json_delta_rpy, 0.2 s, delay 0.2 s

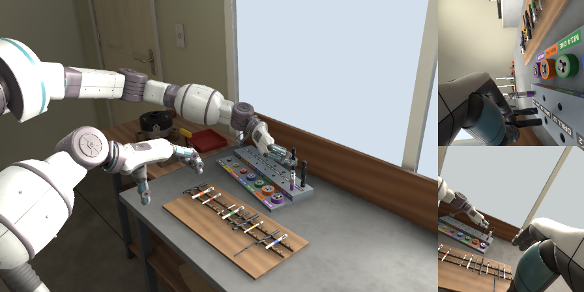R 578 162 282, 12 38 -92, 58 72 37, 119, tips 21 -14 152, 30 130 154, 6 130 154. L 743 672 111, 86 18 -49, -29 94 -16, 0, tips 21 -41 153, 25 -67 155, 9 -56 79. Base. Camera 1068 -556 790, -40 81 -44, 91 42 -5

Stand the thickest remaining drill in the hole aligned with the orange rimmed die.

{"left": {"position": {"x": -0.1, "y": -0.7, "z": -1.3}, "rotation": {"roll": 0.0, "pitch": 0.5, "yaw": 0.0}}}
